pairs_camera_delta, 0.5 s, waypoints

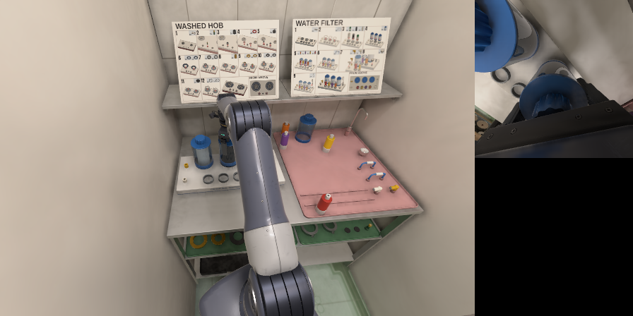R -42 -58 907, 0 71 70, 31 -67 68, 91. Base. Camera 738, 0 -71 -70

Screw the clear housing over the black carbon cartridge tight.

position x=-1 y=+0 z=+1 rotation rx=-0.5 ry=+44.5 rz=+43.5 grip=-7 | base forward=+0 left=+0 turn_left=+0.0
